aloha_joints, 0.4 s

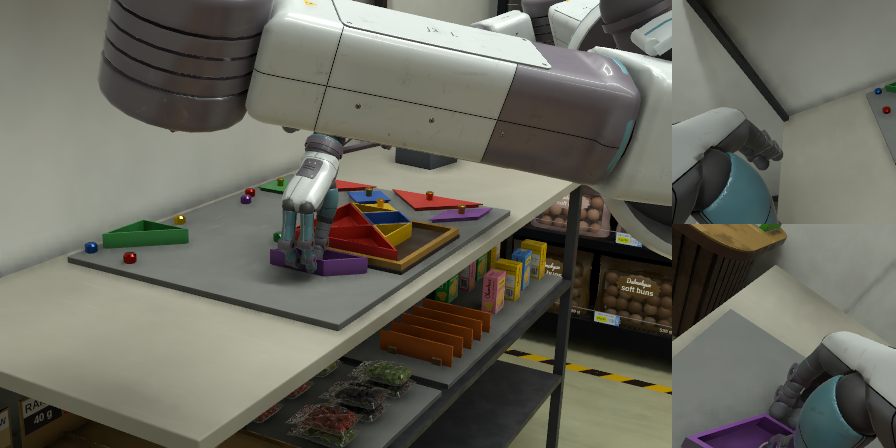R joints -30 99 39 117 115 -43 -51, 555 -359 41, 0 0 -100, 36 93 0, 15, tips 22 40 153, 34 75 155, 9 76 154. L joints 128 27 -79 122 70 -101 91, 597 -63 325, 0 0 -100, -100 0 0, 119, tips 22 14 152, 30 -130 154, 6 -130 154. Torso joints 440. Camera 280 1070 549, 15 -94 -30, -99 -17 2
[2.242, 0.466, -1.378, 2.128, 1.225, -1.761, 1.591, 1.00, 0.022, 0.014, 0.152, 0.030, -0.130, 0.154, 0.006, -0.130, 0.154, -0.529, 1.728, 0.678, 2.042, 2.014, -0.751, -0.892, 0.12, 0.022, 0.040, 0.153, 0.034, 0.075, 0.155, 0.009, 0.076, 0.154, 0.440]

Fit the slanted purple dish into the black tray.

[2.242, 0.466, -1.378, 2.128, 1.225, -1.761, 1.591, 1.00, 0.022, 0.014, 0.152, 0.030, -0.130, 0.154, 0.006, -0.130, 0.154, -0.529, 1.728, 0.677, 2.042, 2.014, -0.751, -0.892, 0.06, 0.022, 0.043, 0.153, 0.034, 0.070, 0.155, 0.009, 0.072, 0.154, 0.440]
